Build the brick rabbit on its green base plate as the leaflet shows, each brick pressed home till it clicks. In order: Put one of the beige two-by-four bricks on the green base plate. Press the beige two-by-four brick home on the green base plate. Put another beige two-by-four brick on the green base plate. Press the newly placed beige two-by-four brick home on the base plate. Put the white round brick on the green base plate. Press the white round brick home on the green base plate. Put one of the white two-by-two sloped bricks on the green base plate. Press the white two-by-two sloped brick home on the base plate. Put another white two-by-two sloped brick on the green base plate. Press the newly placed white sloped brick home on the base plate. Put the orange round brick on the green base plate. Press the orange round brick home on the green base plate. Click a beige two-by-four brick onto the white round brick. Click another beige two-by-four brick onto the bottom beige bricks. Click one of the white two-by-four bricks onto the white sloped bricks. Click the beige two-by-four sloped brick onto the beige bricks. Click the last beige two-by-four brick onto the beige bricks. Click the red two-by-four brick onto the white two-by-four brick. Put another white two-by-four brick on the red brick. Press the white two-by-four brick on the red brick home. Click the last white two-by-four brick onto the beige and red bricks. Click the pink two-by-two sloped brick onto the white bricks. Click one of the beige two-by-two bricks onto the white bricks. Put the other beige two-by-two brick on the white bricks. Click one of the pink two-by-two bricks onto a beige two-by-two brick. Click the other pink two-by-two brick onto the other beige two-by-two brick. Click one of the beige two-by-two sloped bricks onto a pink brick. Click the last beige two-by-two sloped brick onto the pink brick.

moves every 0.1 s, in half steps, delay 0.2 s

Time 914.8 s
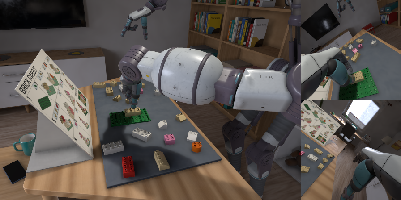C528 R476555557479598502408482466085t521486652i522629653m508554593e583442630 L483599432497600509540509409003t521459653i524425655m508446593e590547348

R444500478499506513500e480592512
R444502478502506513500e479594509
R442502477502508513500
R442496477500508512500
R446500477499510511500
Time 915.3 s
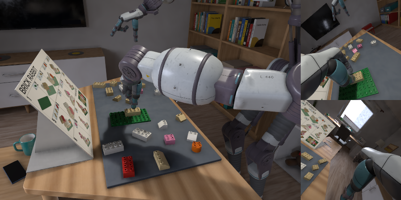C528 R462556552469595504409472469085t521486652i522629653m508554593e578464633 L483599432497600509540509409003t521459653i524425655m508446593e590547348

R448500478500510509500
R450500479500510509500
R450500479501512507500
R453502478499512506500
R455504477498512503500e474598469
